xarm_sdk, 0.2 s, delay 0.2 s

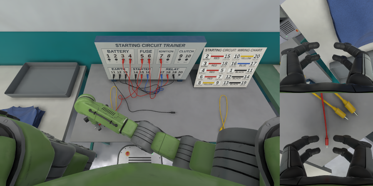R 303 264 863, -5 5 -100, -76 -65 0, 33, tips 18 -24 131, 18 24 131, -18 24 131, -18 -24 131. L 252 644 976, 6 -4 -100, 45 89 0, 33, tips 19 25 131, 18 -24 131, -18 -24 131, -18 24 131. Base. Head 0 60. Camera 99 4 1593, 50 0 -87, 0 -100 0
right.set_servo_cartesian([303.3, 263.7, 862.7, 179.7, 4.1, -49.2])
right.set_gripper_position(220)
right.move_thumb(18.5, -24.4, 130.5)
right.move_index(18.4, 24.3, 130.8)
right.move_middle(-18.4, 24.2, 130.6)
right.move_ring(-18.4, -24.4, 130.6)
left.set_servo_cartesian([251.8, 643.5, 976.0, -179.7, 4.3, 153.2])
left.set_gripper_position(223)
left.move_thumb(18.8, 24.8, 130.8)
left.move_index(18.4, -24.4, 130.8)
left.move_middle(-18.4, -24.3, 130.7)
left.move_ring(-18.4, 24.2, 130.6)
base.move(0.0, 0.0, 0.0)
head.move(0.0, 60.0)

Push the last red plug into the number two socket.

right.set_servo_cartesian([303.6, 262.1, 858.3, 179.7, 4.1, -49.2])
right.set_gripper_position(207)
right.move_thumb(18.5, -21.3, 130.5)
right.move_index(18.4, 21.8, 130.7)
right.move_middle(-18.4, 21.8, 130.5)
right.move_ring(-18.4, -22.0, 130.5)
left.set_servo_cartesian([251.8, 643.8, 975.8, -179.6, 4.3, 153.2])
left.set_gripper_position(222)
left.move_index(18.4, -23.9, 130.7)
left.move_middle(-18.4, -24.0, 130.5)
left.move_ring(-18.4, 23.8, 131.0)
base.move(0.0, 0.1, 0.0)
